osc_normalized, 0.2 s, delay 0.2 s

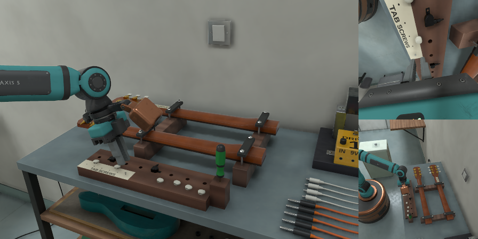R 576 -377 78, -1 -32 -95, 100 -5 0, 13. Base. Camera -72 -845 555, 83 37 -42, 39 -92 -4

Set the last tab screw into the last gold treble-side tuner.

[0.001, 0.002, -0.014, 0.000, 0.000, 0.000, 0.76, 0.000, 0.000, 0.000]
